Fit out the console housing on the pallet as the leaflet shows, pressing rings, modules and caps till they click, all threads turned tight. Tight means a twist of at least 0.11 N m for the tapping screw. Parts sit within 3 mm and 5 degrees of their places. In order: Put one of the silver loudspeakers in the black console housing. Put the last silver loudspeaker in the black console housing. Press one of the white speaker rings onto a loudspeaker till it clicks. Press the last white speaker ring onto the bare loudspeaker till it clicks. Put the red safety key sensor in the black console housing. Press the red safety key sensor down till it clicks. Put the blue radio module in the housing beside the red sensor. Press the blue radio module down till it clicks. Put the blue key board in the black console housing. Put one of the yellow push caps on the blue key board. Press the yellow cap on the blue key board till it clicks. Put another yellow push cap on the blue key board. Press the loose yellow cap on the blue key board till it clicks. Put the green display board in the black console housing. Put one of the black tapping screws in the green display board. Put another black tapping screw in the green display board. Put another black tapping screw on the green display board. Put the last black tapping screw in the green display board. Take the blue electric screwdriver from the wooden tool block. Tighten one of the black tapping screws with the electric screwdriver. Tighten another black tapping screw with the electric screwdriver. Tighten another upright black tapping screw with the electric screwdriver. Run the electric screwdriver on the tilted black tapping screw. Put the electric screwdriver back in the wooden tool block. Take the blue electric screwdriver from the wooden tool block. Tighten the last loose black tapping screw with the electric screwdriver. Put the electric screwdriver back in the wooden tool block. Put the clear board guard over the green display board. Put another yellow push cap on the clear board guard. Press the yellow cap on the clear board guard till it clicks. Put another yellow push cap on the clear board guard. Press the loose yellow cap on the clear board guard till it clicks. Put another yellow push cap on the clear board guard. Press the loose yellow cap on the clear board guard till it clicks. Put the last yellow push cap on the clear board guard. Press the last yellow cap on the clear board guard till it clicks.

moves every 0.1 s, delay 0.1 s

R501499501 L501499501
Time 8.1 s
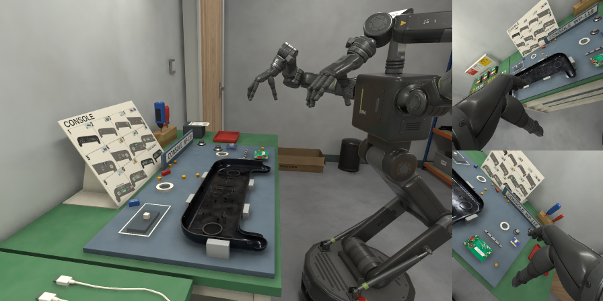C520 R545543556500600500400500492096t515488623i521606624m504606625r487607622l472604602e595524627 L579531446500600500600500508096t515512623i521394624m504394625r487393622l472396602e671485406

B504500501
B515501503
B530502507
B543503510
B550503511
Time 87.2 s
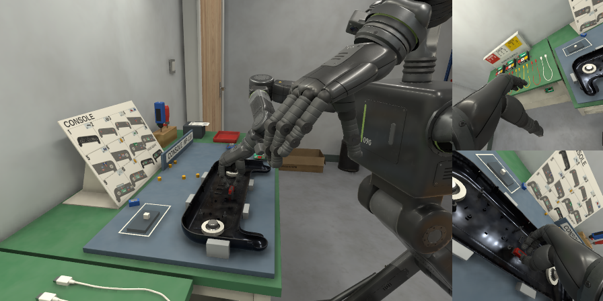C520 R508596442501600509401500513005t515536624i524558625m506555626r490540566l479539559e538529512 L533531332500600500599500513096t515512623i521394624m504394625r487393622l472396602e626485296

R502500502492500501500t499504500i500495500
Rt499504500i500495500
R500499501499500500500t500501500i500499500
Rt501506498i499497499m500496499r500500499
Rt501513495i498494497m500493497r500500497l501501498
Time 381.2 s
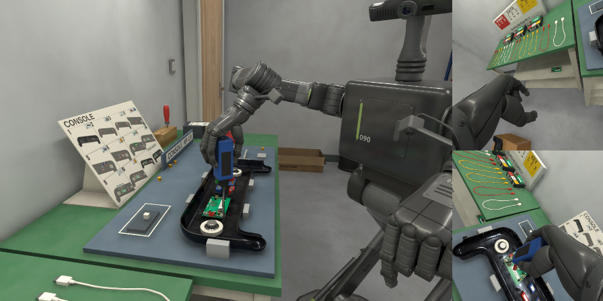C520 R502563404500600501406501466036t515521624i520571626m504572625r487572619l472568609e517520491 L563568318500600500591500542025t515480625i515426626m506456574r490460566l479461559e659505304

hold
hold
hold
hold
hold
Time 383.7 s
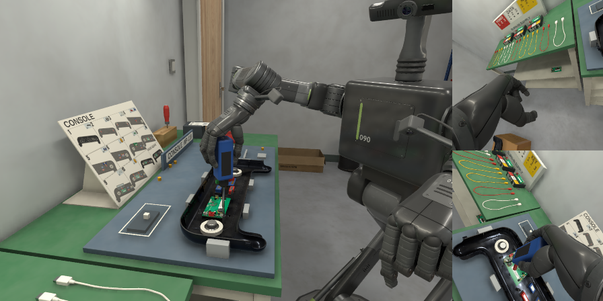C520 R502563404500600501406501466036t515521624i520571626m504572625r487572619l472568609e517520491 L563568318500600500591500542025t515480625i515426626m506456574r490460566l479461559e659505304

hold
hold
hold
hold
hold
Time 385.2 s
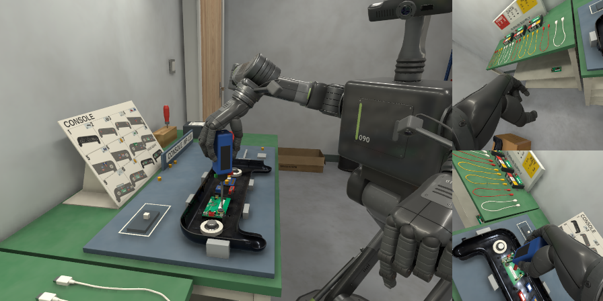C520 R501558404501600502406501466036t514521624i520571626m504572625r487573619l472568609e518518491 L563568318501600500591499542025t515480625i515426626m506456574r490460566l479461559e659505304

R501493501
hold
hold
hold
R506500503499500500500
R511502504498500500500
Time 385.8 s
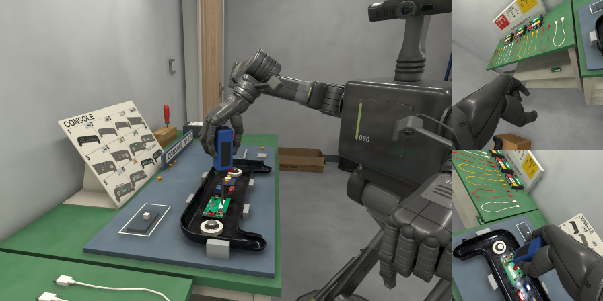C520 R502556404501600502406501466036t514521624i520571626m504572625r487573620l472568609e518517491 L563568318501600500591499542025t515480625i515426626m506456574r490460566l479461559e659505304

R514503504498500500500
R513502504498500500500
R511501504498500500500
R508501503
R505504502t501540485i500478493m499489496r502492498
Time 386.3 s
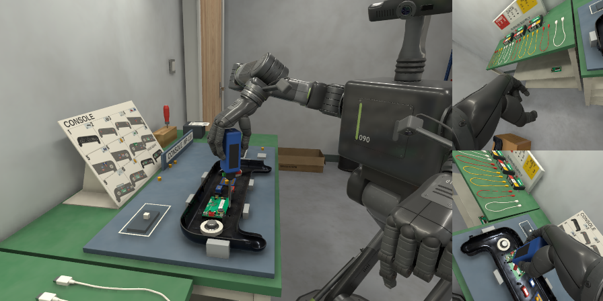C520 R507558405501600498406500466036t514521624i520571626m504572625r487573619l472568609e518518493 L563568318501600500591499542025t515480625i515426626m506456574r490460566l479461559e659505304

R502507502
R501509501
R500509501
R500507501
R500505502
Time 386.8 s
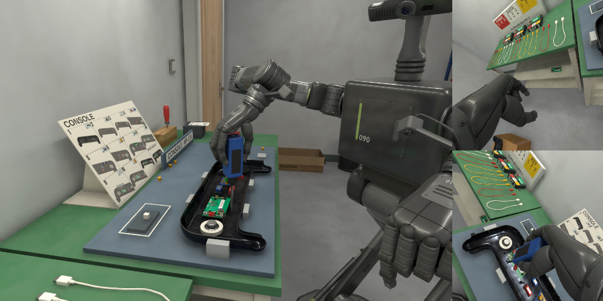C520 R508562405501600498406500466036t514521624i521571626m503572625r488573620l472568609e518520493 L563568318501600500591499542025t515480625i515426626m506456574r490460566l479461559e659505304

hold
hold
R501498501
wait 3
R500499502499500500500
hold
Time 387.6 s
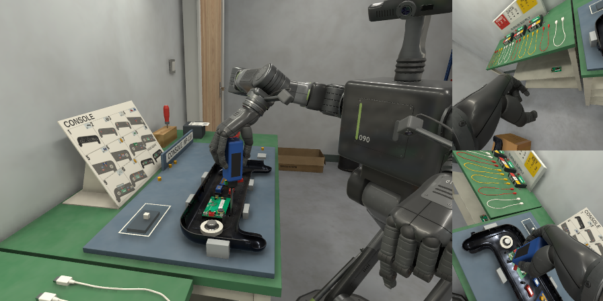C520 R508564405501600498406500466036t514521624i521571626m503572625r488573620l472568609e518521493 L563568318501600500591499542025t515480625i515426626m506456574r490460566l479461559e659505304

R500500502
R501500501
R501500501
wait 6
R500498502
R499498503
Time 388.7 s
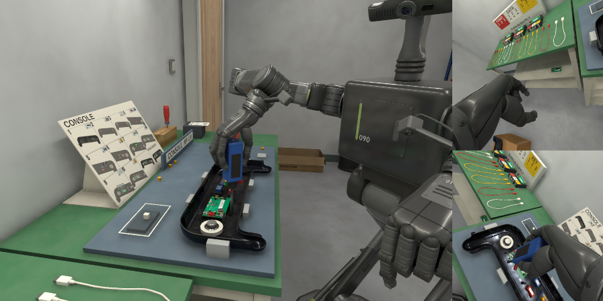C520 R508565405501600497406500466036t514521624i521571626m503572625r488573620l472568609e518521494 L563568318501600500591499542025t515480625i515426626m506456574r490460566l479461559e659505304

R499498504
R499498504
R499498503
R498498502
R498498502
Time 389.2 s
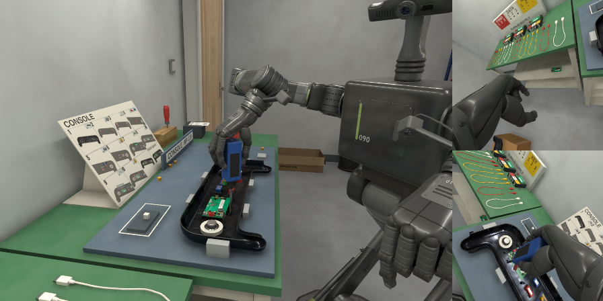C520 R507565406501600497406500466036t514521624i521571626m503572625r488573620l472568609e518521495 L563568318501600500591499542025t515480625i515426626m506456574r490460566l479461559e659505304

R498498502
R498498502
hold
R499498501
hold
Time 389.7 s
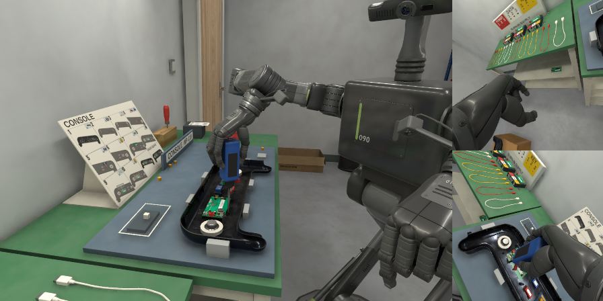C520 R506565406501600497406500466036t514521624i521571626m503572625r488573620l472568609e518522495 L563568318501600500591499542025t515480625i515426626m506456574r490460566l479461559e659505304

R500498501
hold
hold
hold
hold
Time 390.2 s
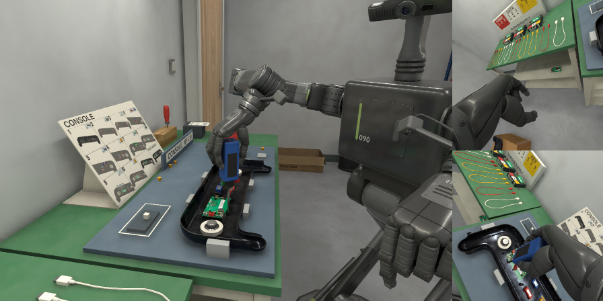C520 R506565406501600497406500466036t514521624i521571626m503572625r488573620l472568609e518522495 L563568318501600500591499542025t515480625i515426626m506456574r490460566l479461559e659505304

hold
R502497501
R503496502
R503494503
R503493505
